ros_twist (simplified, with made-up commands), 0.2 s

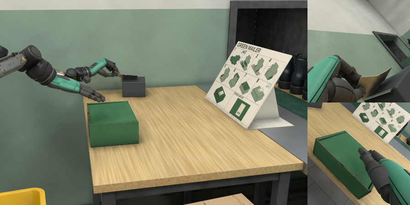R 470 -79 868, 6 16 -99, 95 28 10, 29, tips 56 104 74, 26 144 96, 5 153 102, -18 145 97, -40 124 84. L 686 493 857, 81 32 -50, -46 -18 -87, 0, tips 16 -41 123, 20 -52 125, 4 -51 125, -12 -47 121, -28 -50 109. Base. Camera 484 -1168 1211, 22 93 -29, 97 -23 0

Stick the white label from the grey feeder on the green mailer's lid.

right_twist: {linear: {x: 0.000, y: 0.000, z: 0.000}, angular: {x: 0.00, y: 0.00, z: 0.00}}
right_gripper: {position: 0.029}
right_thumb: {thumb_x: 0.000, thumb_y: 0.000, thumb_z: 0.000}
right_index: {index_x: 0.000, index_y: 0.000, index_z: 0.000}
right_middle: {middle_x: 0.000, middle_y: 0.000, middle_z: 0.000}
right_ring: {ring_x: 0.000, ring_y: 0.000, ring_z: 0.000}
right_little: {little_x: 0.000, little_y: 0.000, little_z: 0.000}
left_twist: {linear: {x: -0.034, y: 0.010, z: 0.112}, angular: {x: 0.00, y: 0.00, z: 0.00}}
left_gripper: {position: 0.000}
left_thumb: {thumb_x: 0.000, thumb_y: 0.000, thumb_z: 0.000}
left_index: {index_x: -0.005, index_y: 0.011, index_z: -0.006}
left_middle: {middle_x: 0.000, middle_y: 0.000, middle_z: 0.000}
left_ring: {ring_x: 0.000, ring_y: 0.000, ring_z: 0.000}
left_little: {little_x: 0.000, little_y: 0.000, little_z: 0.000}
cmd_vel: {linear: {x: 0.000, y: 0.000}, angular: {z: 0.00}}
